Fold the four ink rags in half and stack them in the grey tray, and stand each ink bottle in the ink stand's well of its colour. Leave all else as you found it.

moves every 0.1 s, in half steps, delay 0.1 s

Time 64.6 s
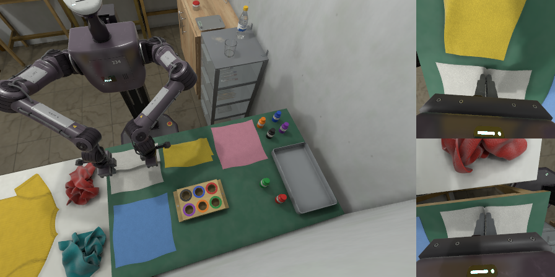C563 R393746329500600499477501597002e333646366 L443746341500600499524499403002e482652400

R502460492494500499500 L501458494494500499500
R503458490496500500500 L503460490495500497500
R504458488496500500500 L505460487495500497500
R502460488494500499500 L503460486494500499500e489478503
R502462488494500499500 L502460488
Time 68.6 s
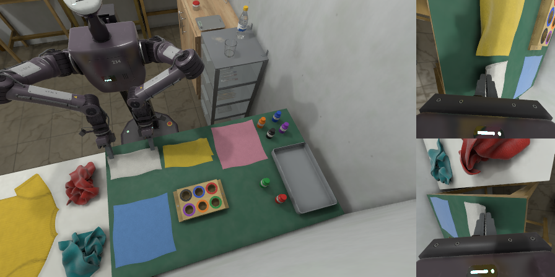C563 R389744347515578439482563576002e326641368 L439744359515578439519437424002e487647406

L497504510496500498500
hold
R499498502
R499498502498500499500 L499498502
hold
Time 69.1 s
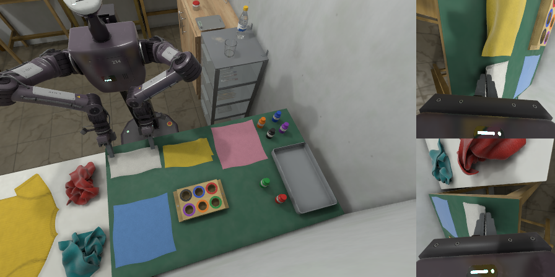C563 R389746348516577438482564575002e328642368 L438746360515577437518436426002e486647405

hold
R500496500500500500526 L500496500500500500526
R502494496 L502494496
R502492496 L502494496
R502492496 L500494496
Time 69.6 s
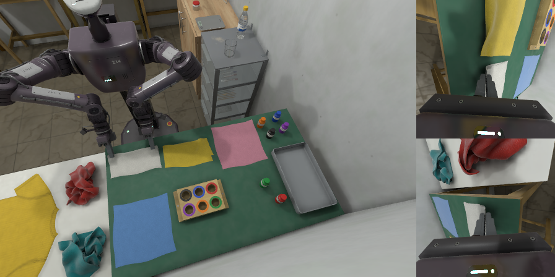C563 R389745347516577438482564575002e327641368 L438745359515577438518436425003e487647406

R501492498 L499490497
R499490502 L499488502
R495484513 L497484514
R494480524 L494480524
R493478530 L492478528
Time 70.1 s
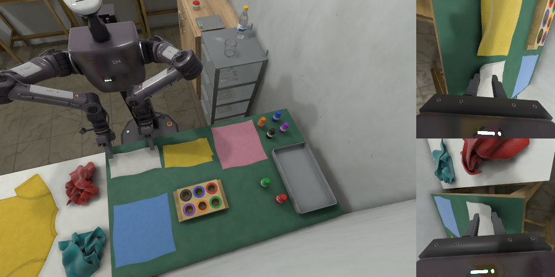C563 R389742348516577438482564575028e326639370 L438742360515577438518436426028e487645407

R494478529 L492478528
R494472524 L494472524e493476510
R495462518 L494462520e498468517
R496450512 L496448512e495450531
R499446506 L499446506e498448538
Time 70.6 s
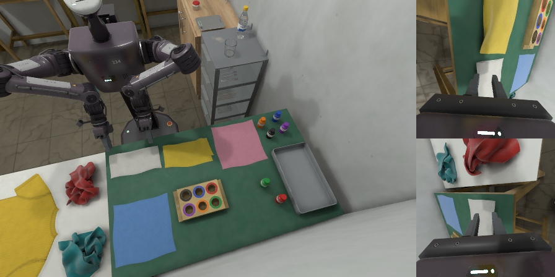C563 R387734354516577438482564575028e324633374 L437734366515577438518436426028e485636411

R501464503 L498464504e503472524
R499488502
R500498500
hold
hold
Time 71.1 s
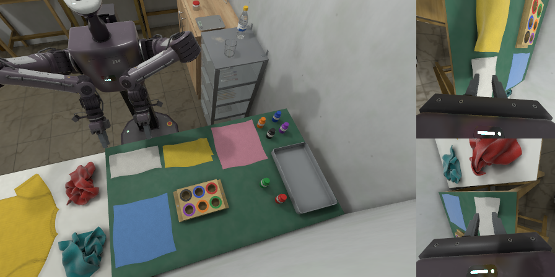C563 R387728354516577438482564575028e321631376 L437728366515577438518436425028e485632414

hold
hold
R501500503
hold
R501498503
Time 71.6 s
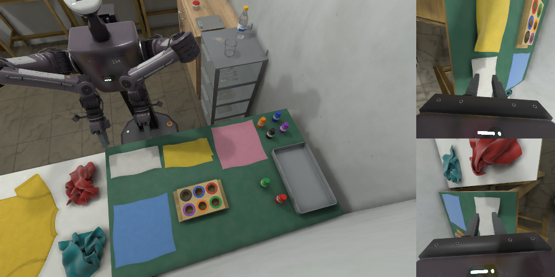C563 R387728354516577438482564575028e322631376 L436727367515577438518436426028e485632414

R501498503
hold
B503501499
B511502498
B523505495
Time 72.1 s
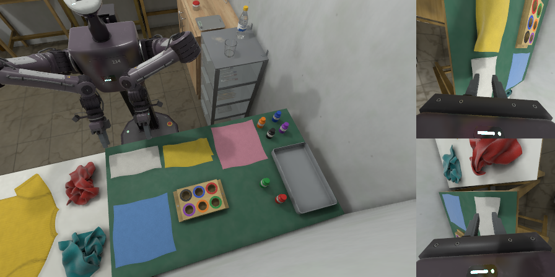C563 R388727353516576437482564574028e322631374 L437727365515576437518435426028e486632412

B533508493
B540509492
B543509492
B541509492
B536509493
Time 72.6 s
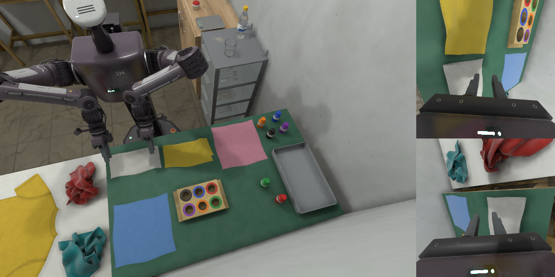C563 R394728332514577438485564575028e329631357 L444728343513577437516436425028e494632390

B527507494
B516504496
hold
hold
hold
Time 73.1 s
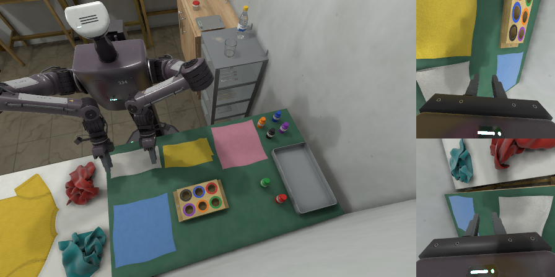C563 R396727326513577437485564575028e332630350 L446727336512577437515436425028e497632381

hold
hold
hold
hold
hold
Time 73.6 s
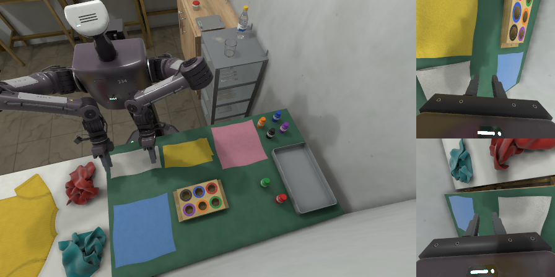C563 R396728326513577437485564575028e332631350 L446728336513577437515436425028e497632381

hold
hold
R504504484506500501500 L504504484506500501500
R508510463514500503506 L507510465514500503506
R512514443520498504500 L513516446522498505500
